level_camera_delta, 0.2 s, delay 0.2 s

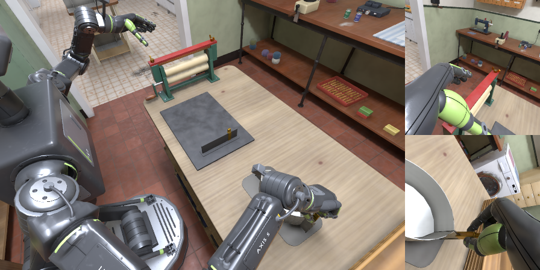R 248 579 189, 21 93 -30, 86 -3 50, 0, tips 14 35 125, 16 56 126, 6 44 64, -10 42 59, -22 40 53. L -246 342 843, 74 67 1, -13 16 -98, 96, tips 15 12 123, 21 -106 124, 4 -106 125, -13 -107 122, -28 -104 102. Base. Camera 691, -7 76 65, 100 9 0

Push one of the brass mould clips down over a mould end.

R500519498500500501500t502508498i501494498m500500502r500500501l500500500 L501500500 B500500500
